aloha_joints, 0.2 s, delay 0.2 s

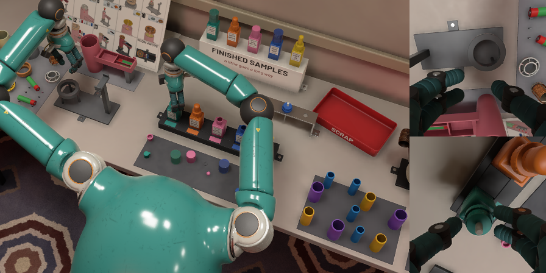R joints 138 20 -75 67 103 -96 -138, 495 137 108, -2 1 -100, -80 -59 1, 33, tips 0 -25 145, 12 25 147, -12 25 146. L joints 150 108 -96 93 -74 108 97, 456 483 183, 0 0 -100, 17 99 0, 28, tips 0 23 146, 12 -22 147, -12 -22 146. Torso joints 283. Base. Camera -477 -301 1520, 52 18 -84, 35 -94 2
[2.618, 1.892, -1.675, 1.624, -1.300, 1.881, 1.685, 0.22, 0.000, 0.023, 0.146, 0.012, -0.022, 0.147, -0.012, -0.022, 0.146, 2.409, 0.347, -1.307, 1.165, 1.796, -1.678, -2.416, 0.26, 0.000, -0.025, 0.145, 0.012, 0.025, 0.147, -0.012, 0.025, 0.146, 0.283, 0.000, 0.000, 0.000]

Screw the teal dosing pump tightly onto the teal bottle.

[2.617, 1.892, -1.675, 1.624, -1.300, 1.881, 1.685, 0.22, 0.000, 0.023, 0.146, 0.012, -0.022, 0.147, -0.012, -0.022, 0.146, 2.388, 0.339, -1.266, 1.165, 1.760, -1.705, -2.800, 0.15, 0.000, -0.017, 0.145, 0.012, 0.017, 0.147, -0.012, 0.017, 0.147, 0.283, 0.000, 0.000, 0.000]
